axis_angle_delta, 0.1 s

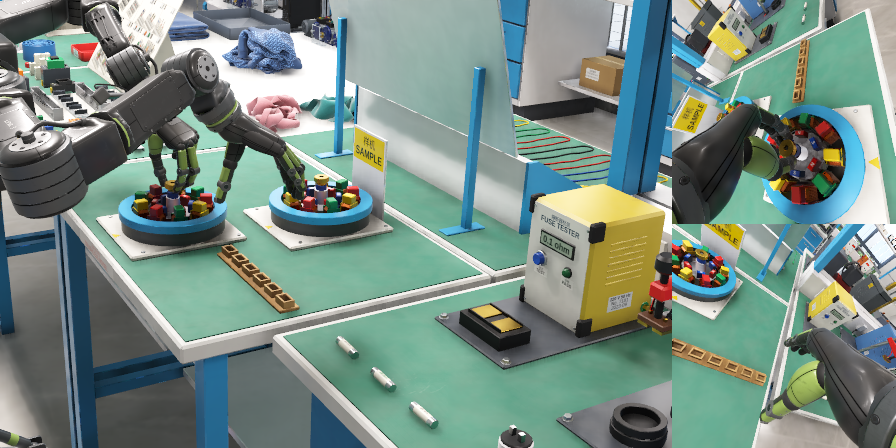R 382 -401 191, 0 1 -100, 99 -16 0, 96, tips 15 -12 123, 21 106 124, 4 106 125, -13 107 122, -28 104 102. L 375 -61 97, 0 1 -100, -52 86 1, 20, tips 15 -29 124, 24 -64 126, 6 -64 125, -10 -41 57, -22 -41 52. Base. Camera -258 -1698 733, 48 79 -38, 86 -51 3

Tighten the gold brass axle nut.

right position: 0.0 -0.1 0.0; rotation: 0.01 -1.00 -0.05 0.1
left position: -0.1 -0.1 0.1; rotation: -0.02 0.02 -1.00 16.5; gripper: 0.6; thumb: 0.1 -1.8 -0.6; index: -0.2 0.9 -0.3; middle: 0.0 0.8 -0.3; ring: -0.1 -0.1 -0.1; little: 0.0 0.0 0.0
base: 0.0 0.0 0.0
